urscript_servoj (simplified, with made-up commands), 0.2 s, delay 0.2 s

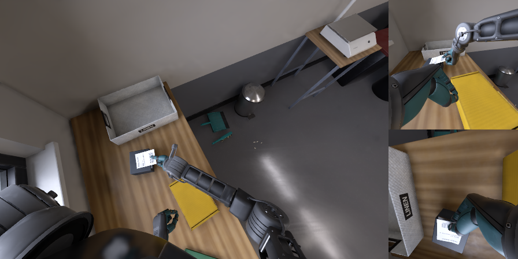R joints 34 0 -94 78 -142 43 -20, 256 278 107, -17 94 -31, 20 -28 -94, 0, tips 15 40 124, 17 49 125, 6 44 71, -10 40 63. L joints -31 28 -78 117 109 96 -33, 84 54 149, 43 -28 -86, -56 -83 -1, 0, tips 15 -39 123, 18 -51 125, 6 -44 69, -10 -41 60. Torso joints 758. Base. Head 26 69. Camera 210 24 896, 33 16 -93, 43 -90 0
right: servoj([0.5874, -0.0042, -1.6412, 1.3664, -2.4740, 0.7475, -0.3556])
right: rq_move(255)
right: set_thumb([0.015, 0.040, 0.124])
right: set_index([0.017, 0.049, 0.125])
right: set_middle([0.006, 0.044, 0.071])
right: set_ring([-0.010, 0.040, 0.063])
left: servoj([-0.5466, 0.4855, -1.3588, 2.0458, 1.9054, 1.6691, -0.5696])
left: rq_move(255)
left: set_thumb([0.015, -0.039, 0.123])
left: set_index([0.018, -0.051, 0.125])
left: set_middle([0.006, -0.044, 0.069])
left: set_ring([-0.010, -0.041, 0.060])
set_torso([0.758])
set_base([0.000, 0.000, 0.0000])
set_head([0.4479, 1.2010])

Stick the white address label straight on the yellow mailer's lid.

right: servoj([0.6256, 0.0369, -1.6147, 1.4992, -2.4715, 0.8372, -0.3132])
right: set_thumb([0.017, 0.060, 0.115])
right: set_index([0.021, 0.030, 0.116])
right: set_middle([0.006, 0.044, 0.066])
right: set_ring([-0.010, 0.040, 0.059])
left: rq_move(254)
left: set_thumb([0.015, -0.043, 0.122])
left: set_index([0.018, -0.048, 0.124])
